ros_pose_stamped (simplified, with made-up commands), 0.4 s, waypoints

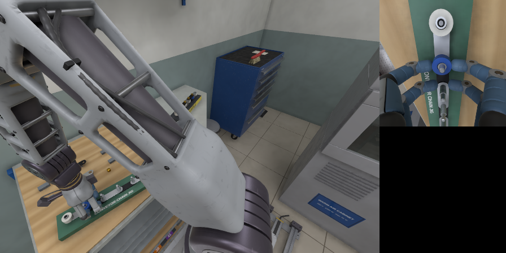R 656 179 44, 0 0 -100, 98 -18 0, 25, tips 18 -21 131, 18 20 132, -18 16 130, -18 -16 130. Base. Camera 242 127 604, 51 -57 -65, -74 -67 0
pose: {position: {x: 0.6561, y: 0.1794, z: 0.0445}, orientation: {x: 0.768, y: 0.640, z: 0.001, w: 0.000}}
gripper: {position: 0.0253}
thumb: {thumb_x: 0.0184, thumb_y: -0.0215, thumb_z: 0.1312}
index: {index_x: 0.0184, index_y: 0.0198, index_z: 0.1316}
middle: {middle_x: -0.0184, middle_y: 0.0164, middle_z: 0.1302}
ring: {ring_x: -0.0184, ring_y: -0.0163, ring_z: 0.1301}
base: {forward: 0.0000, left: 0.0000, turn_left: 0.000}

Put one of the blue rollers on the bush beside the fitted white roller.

pose: {position: {x: 0.6561, y: 0.1795, z: 0.0400}, orientation: {x: 0.768, y: 0.640, z: 0.001, w: 0.001}}
gripper: {position: 0.0254}
thumb: {thumb_x: 0.0184, thumb_y: -0.0225, thumb_z: 0.1310}
index: {index_x: 0.0184, index_y: 0.0206, index_z: 0.1312}
middle: {middle_x: -0.0184, middle_y: 0.0167, middle_z: 0.1296}
ring: {ring_x: -0.0184, ring_y: -0.0167, ring_z: 0.1296}
